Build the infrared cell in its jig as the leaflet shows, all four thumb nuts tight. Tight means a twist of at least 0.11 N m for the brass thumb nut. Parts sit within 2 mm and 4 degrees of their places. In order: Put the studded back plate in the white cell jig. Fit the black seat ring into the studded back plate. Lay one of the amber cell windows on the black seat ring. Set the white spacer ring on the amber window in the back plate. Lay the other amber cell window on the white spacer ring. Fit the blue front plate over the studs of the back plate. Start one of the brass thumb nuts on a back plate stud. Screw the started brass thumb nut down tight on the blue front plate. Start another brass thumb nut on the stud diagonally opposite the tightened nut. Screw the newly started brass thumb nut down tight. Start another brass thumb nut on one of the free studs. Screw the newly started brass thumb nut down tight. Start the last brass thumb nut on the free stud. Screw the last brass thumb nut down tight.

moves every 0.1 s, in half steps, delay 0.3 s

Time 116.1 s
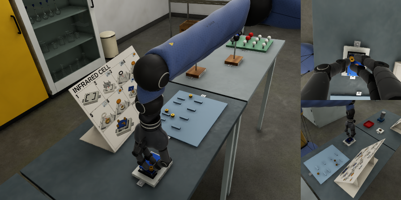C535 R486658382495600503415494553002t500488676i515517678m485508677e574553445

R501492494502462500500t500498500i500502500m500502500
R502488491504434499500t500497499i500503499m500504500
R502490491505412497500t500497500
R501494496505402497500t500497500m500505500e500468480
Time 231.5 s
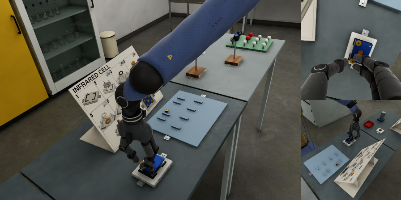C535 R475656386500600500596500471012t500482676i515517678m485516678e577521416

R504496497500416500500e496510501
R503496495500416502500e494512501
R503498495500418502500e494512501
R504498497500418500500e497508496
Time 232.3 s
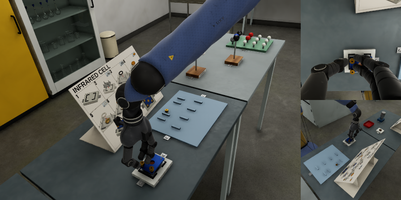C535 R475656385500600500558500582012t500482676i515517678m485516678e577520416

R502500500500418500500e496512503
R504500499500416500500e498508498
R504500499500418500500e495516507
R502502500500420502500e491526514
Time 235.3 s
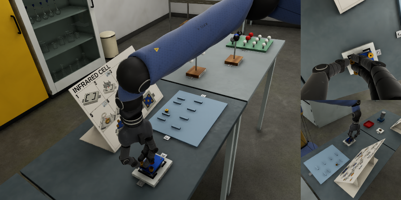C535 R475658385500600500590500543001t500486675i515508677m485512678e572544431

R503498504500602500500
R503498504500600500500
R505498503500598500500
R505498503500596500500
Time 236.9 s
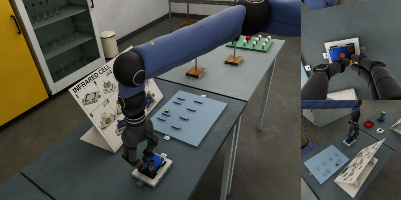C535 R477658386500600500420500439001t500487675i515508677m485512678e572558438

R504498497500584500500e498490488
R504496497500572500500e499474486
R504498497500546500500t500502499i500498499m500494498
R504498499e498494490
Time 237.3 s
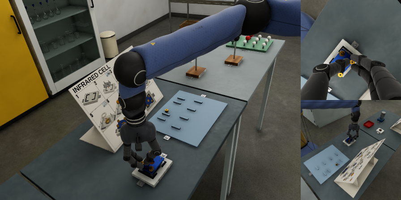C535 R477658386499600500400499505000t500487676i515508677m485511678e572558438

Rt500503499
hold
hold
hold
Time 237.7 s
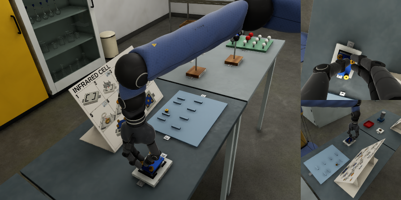C535 R477658385500600500405500533000t500487676i515508677m485511678e572554436

R504496499500494500500t500501499i500499500m500497499e501490494
R504494501500480500500t500498500i500504500m500501499e500484492
R504490501500462500500t500495501i500508501m500505500
R502490502500434500500t500495501i500508501m500506500
R503490504502410500500i500507501
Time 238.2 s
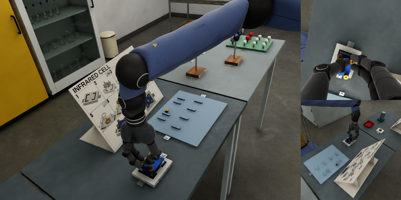C535 R477657385500600500404500530000t500487676i515508677m485511678e572553436

R502492502502398500500i500503500e503468483
R500496500500396500500m500501500e502466481
R498496500500394500500
R498498502500394500500
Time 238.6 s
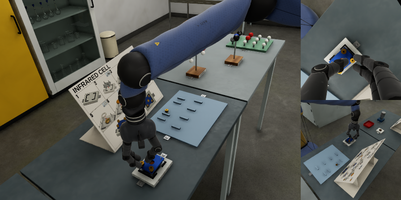C535 R477656386500600500403500476012t500482677i515517678m485516678e573547436

R498498502500394502500e501468475
R498496502500392502500
R498494500502388502500
R497496496502386500500e504466460
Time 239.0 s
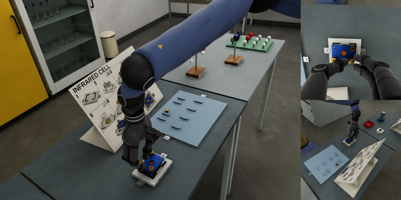C535 R476656387500600500457500410012t500482677i515517678m485517678e574537431

R497498496500384500500
R497498496500384500500e505466458
R497498496500388500500
R499496496500400502500
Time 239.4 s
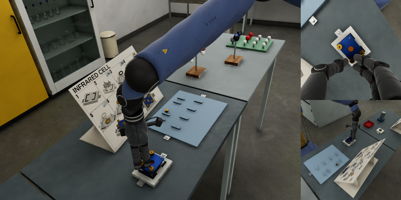C535 R475656387500600500540500409012t500482677i515517678m485517678e575528424

R502496498500412502500
R502496498500416502500e498494482
R501498496500416500500e496508493
R501496496500418500500e495510497
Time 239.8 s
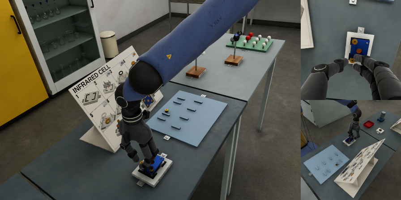C535 R475656386500600500589500455012t500482677i515517678m485517678e576522418

R503498495500418500500e496512501
R503496495500416502500e495512505
R503498495500416502500e498506500
R504496497500418500500e496506493
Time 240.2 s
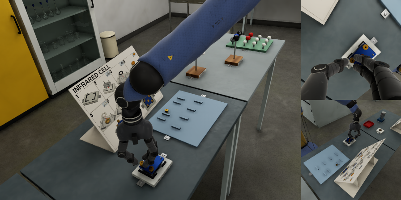C535 R475656386500600500599500516012t500482677i515517678m485517678e577520415

R504498497502418500500e497510495
R504498497502416502500e496510501
R504498497500416500500e496510503
R504496499500418500500e498506498
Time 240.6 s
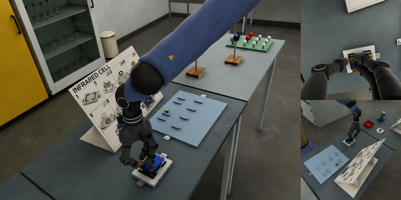C535 R475656385500600500571500571012t500482677i515517678m485517678e577520415

R504498499500418500500e497506496
R504498499500416500500e496510499
R502498500500416500500e495514503
R502502500502418500500e495518503
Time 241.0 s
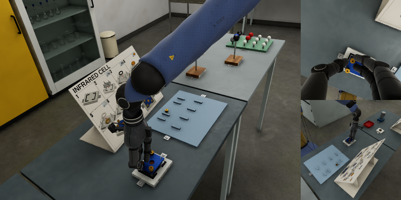C535 R475656385499600500516500599012t500482677i515517678m485517678e577520415

R502504502502420500500e493522508
R502506502500428500500e493526514
R502504502500448500500e494520509
R502500500500468500500
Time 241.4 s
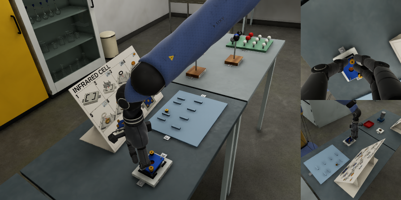C535 R476657385500600500449500586012t500482677i515517678m485517678e577521417

hold
hold
hold
R502498500
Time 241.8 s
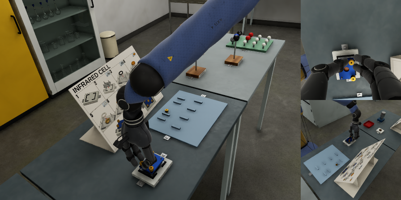C535 R475658385500600500428500569012t500482677i515517678m485517678e576523418

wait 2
R504498499t500504500i500497500m500496500
R506498499t500505500i500496500m500495500
R506498499500504502500t500505500i500496500m500495500
R506498501500510500500t500501500i500495500m500499500
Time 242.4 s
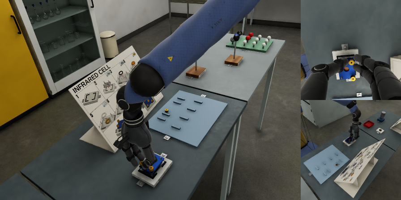C535 R476658385500600500428500569012t500482677i515517678m485517678e576523418

R504498499500532500500i500496500
R502500498500558500500i500495500e488542523
R500498498500582500500t500499500i500495500
R500500500500600500500t500503499i500499499m500496499
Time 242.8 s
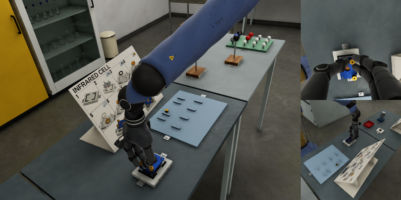C535 R476658385500600500432500574005t500485677i515512678m485514679e576522419

R500498498500608500500t500506498i500498499m500494498
R500498500500608500500
R498498500500608500500i500499499
R498498502498608500500t500505498i500498499
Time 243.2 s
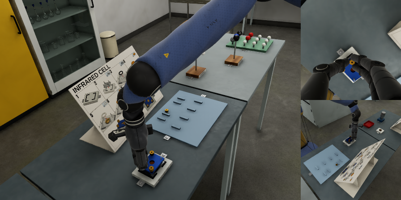C535 R476658385499600500501500600002t500486677i515508677m485513678e574532426

R498498502498610500500
R499498504500608500500
R500498502500606500500
R500498502500604500500
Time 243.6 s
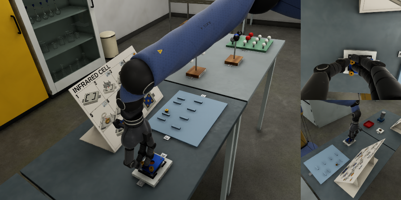C535 R475658385499600500574501568001t500487677i515508677m485513678e573542431

R501498504500604498500
R503498504500604498500
R503498504500602500500
R505498503500600500500
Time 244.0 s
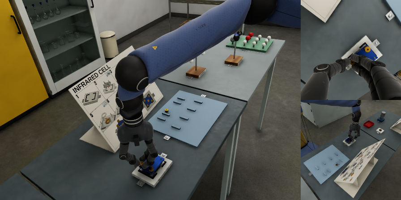C535 R475658386499600500600501505001t500487676i515508677m485513678e572548433

R505498503500598500500
R505498503500596500500
R504498501500596500500e500516502
R504498501500594500500e500506498
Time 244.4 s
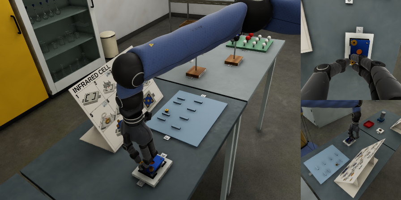C535 R475658387500600500570500428001t500487676i515508677m485514679e571557436

R506496501500594500500e500502498
R506498501500594500500i500499499e500502498
R504498499500594500500e499506496
R504496499500596500500e499506496
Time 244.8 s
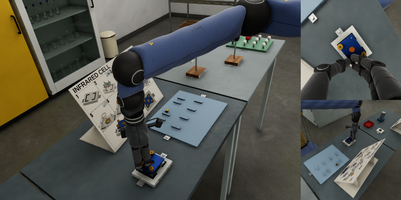C535 R476658387499600500515500401001t500488676i515508677m485514679e571559437

R506498499498596500500e497506496
R505498497498594500500e500500498
R504496497500594500500e498500492
R504496497500594500500e499504494
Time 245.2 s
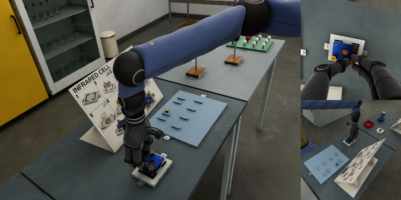C535 R476658387499600500446500416001t500488676i515509677m485514679e572559438

R504498497500596500500e499506496
R502498498500594500500e498502490
R502496498500586500500e497492486
R502496500500572500500e499478488
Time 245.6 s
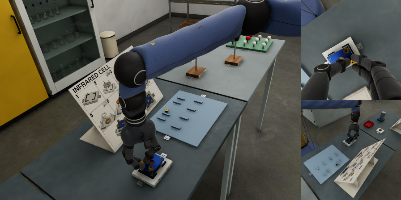C535 R477658386499600500402499480001t500488676i515509677m485514679e572559438

R502496502500546500500e503476493
hold
R502498502
R502498502500500500500
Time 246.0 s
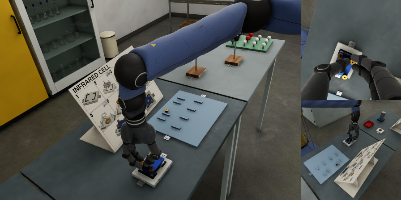C535 R477658385500600500404500529001t500488676i515509677m485513678e572556437

R502498502
hold
hold
Rt500503499i500500501m500497498
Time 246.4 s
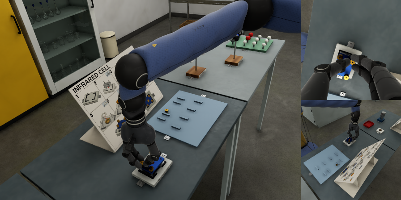C535 R477658385500600500406500533001t500488676i515509677m485513678e572554436

R502496502500496500500t500498500i500504501m500500499e501488494
R503494504500482500500t500495500i500507501m500503500
R503490504500466500500t500495500i500508501m500503500
R503490504500440502500t500496500i500507501m500503500
R503490504502414502500i500505500
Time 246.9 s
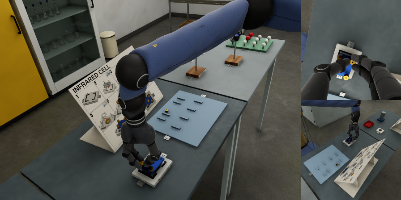C535 R477658385500600500405500531003t500487676i515510677m485514678e572553436

R502492502502400500500i500501500e502466481
R500494502502396500500i500499500e501464477
R498496502500394500500
R500498500500394500500
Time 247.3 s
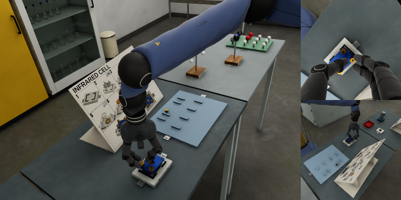C535 R477656387499600500404500471013t500482676i515518678m485517678e573546435

R498498500500392500500e502466473
R498496500500390500500
R498494500502390500500
R498496498502388502500e503466465
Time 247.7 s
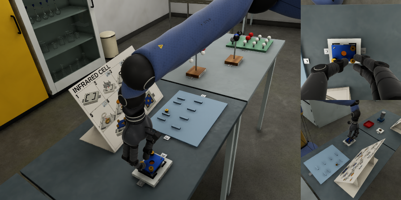C535 R477656387500600500445500416012t500482676i515517678m485517678e574540433

R497498496500384502500
R497496496500384500500
R497498496500386500500e505468456
R497498496500398500500
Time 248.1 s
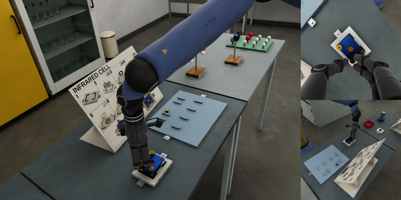C535 R475656387500600500536500407012t500482676i515517678m485517678e575528425

R501496496500410502500
R501496496500416502500e501492484
R502498498500416500500e497508496
R501498496500416500500e496512499
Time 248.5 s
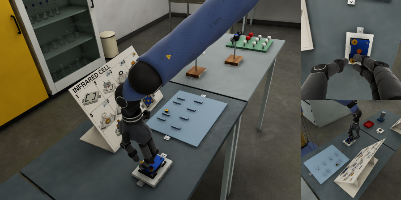C535 R475656387500600500588500452012t500482676i515517678m485517678e576523418

R501498496500418502500e496510501
R503496495500418502500e497506496
R504496497500418500500e497506496
R504496497502416500500e495510497
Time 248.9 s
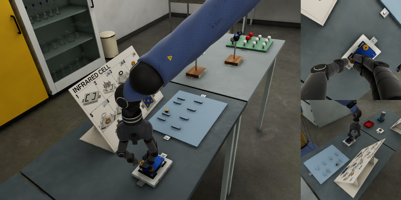C535 R475656386500600500599500513012t500482676i515517678m485517678e577521416

R504496497502416500500e496512499
R505498497500418500500e496512503
R504498497500418500500e498508498
R504496497500416500500e497506496
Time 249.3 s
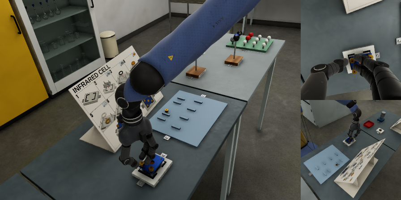C535 R475656385500600501573500569012t500482676i515517678m485517678e577520415

R504498497500416500500e498506498
R502498500500416502500e496510503
R502500502500418502500e498506500
R504502501500418500500e494514501
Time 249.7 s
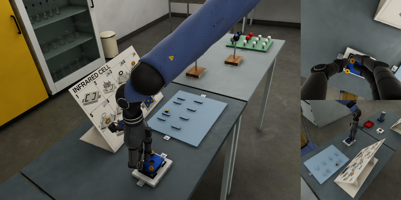C535 R475656385500600500519500598012t500482676i515517678m485517678e577520415

R504502499502418500500e492524510
R502506500502426500500e489534515
R502504502500444500500
R502502502500464500500e496512501
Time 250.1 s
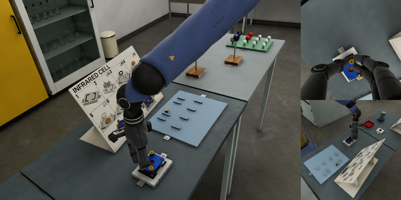C535 R476657385499600500458500591012t500482676i515517678m485517678e577520416

R502496502500484500500
R502496500500496500500
hold
hold
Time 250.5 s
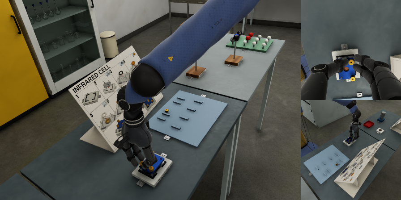C535 R476658385499600500428500569012t500482676i515517678m485517678e576523418

hold
R504498499t500504500i500495500m500495500
R506498499
R505498497500504500500t500504500i500495500m500495500
R505498497500512500500t500498500i500495500m500495500
R504498499500532500500i500495500m500495500
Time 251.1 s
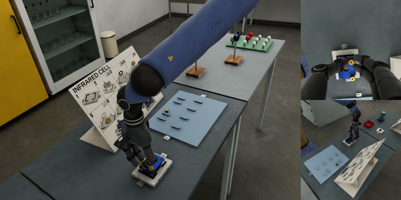C535 R476658385500600500428500569011t500482676i515516678m485516678e576523418

R502498498500556500500i500495500m500494500e490536521
R500498498500582500500t500504499i500499499m500498499
R499498496500600500500t500507498i500498498m500496497
R499498496500608500500
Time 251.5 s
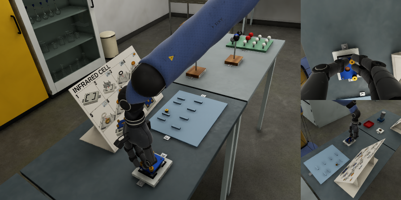C535 R476658385500600500436500577005t500483676i515510678m485511679e576524420

R498498498500610500500i500498499m500495498
R498498500498608500500t500504499
R498498500498608500500
R498496502500610500500
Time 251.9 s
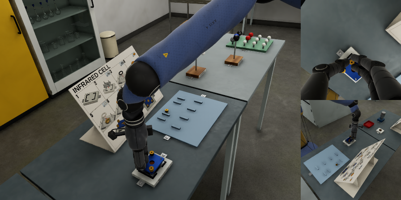C535 R476658385499600500501500600001t500486676i515508677m485511678e574532426

R500498502500608500500
R500498502500606500500
R501498504500604498500i500498499
R501498504500604498500
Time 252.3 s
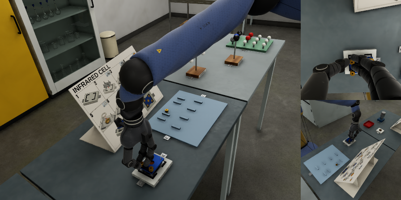C535 R475658385499600500574501568001t500486676i515508677m485512679e573542431

R501498504500604500500m500495498
R503498504500602500500m500494498
R503498505500600500500m500495498
R503498504500598500500
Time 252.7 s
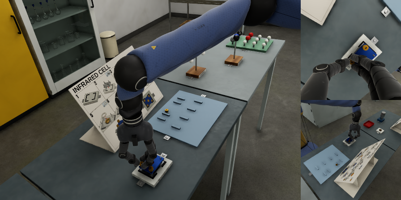C535 R475658386500600500600500495001t500486676i515507677m485512679e572550433

R505498503500596500500
R506498501500596500500m500494498e498518498
R504498501500594500500e500506498
R504498501500594500500m500493497e500506498
